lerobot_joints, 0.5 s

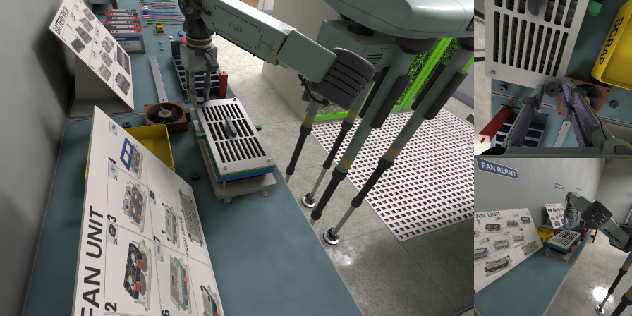R joints -61 117 70 110 58 97 -161, 632 -19 116, 0 0 -100, 97 25 0, 32. Torso joints 565. Base. Camera 769 623 513, -29 -65 -70, -94 31 9
{"j1.pos": -60.6, "j2.pos": 116.9, "j3.pos": 70.4, "j4.pos": 110.0, "j5.pos": 58.0, "j6.pos": 97.3, "j7.pos": -160.7, "grip.pos": 27, "t1.pos": 565.3, "forward.pos": 0.0, "left.pos": 0.0, "turn_left.pos": 0.0}

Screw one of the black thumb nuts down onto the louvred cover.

{"j1.pos": -56.9, "j2.pos": 107.8, "j3.pos": 65.1, "j4.pos": 110.2, "j5.pos": 63.8, "j6.pos": 105.4, "j7.pos": -103.4, "grip.pos": 15, "t1.pos": 566.2, "forward.pos": -0.2, "left.pos": 0.0, "turn_left.pos": 0.0}
